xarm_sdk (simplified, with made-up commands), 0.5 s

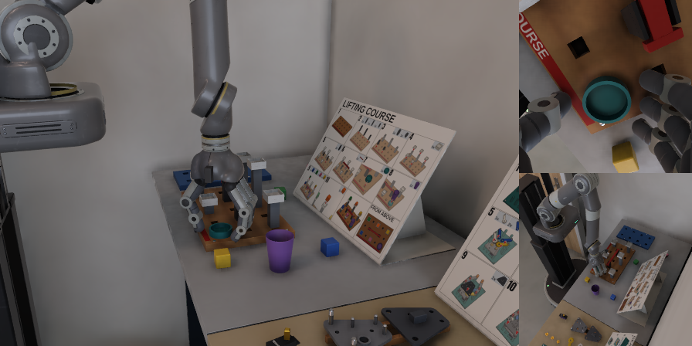R 380 -31 841, 1 -1 -100, 86 -51 1, 73, tips 0 -49 175, 30 43 178, 0 48 178, -30 43 178. Base. Camera 165 -952 1282, 30 90 -32, 95 -32 -1
arm.set_servo_cartesian([380.2, -30.6, 841.3, 179.5, 0.2, 59.5])
arm.set_gripper_position(408)
arm.move_thumb(0.0, -48.7, 175.4)
arm.move_index(30.3, 42.8, 177.8)
arm.move_middle(0.0, 47.8, 178.0)
arm.move_ring(-30.3, 43.1, 178.0)
base.move(0.0, 0.0, 0.0)

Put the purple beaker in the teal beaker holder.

arm.set_servo_cartesian([399.3, -65.2, 890.8, 178.9, -0.1, 59.5])
arm.set_gripper_position(401)
arm.move_thumb(0.0, -49.6, 175.4)
arm.move_index(30.3, 47.0, 177.8)
arm.move_middle(0.0, 46.2, 178.0)
arm.move_ring(-30.3, 46.0, 178.0)
base.move(0.1, 0.0, 0.0)
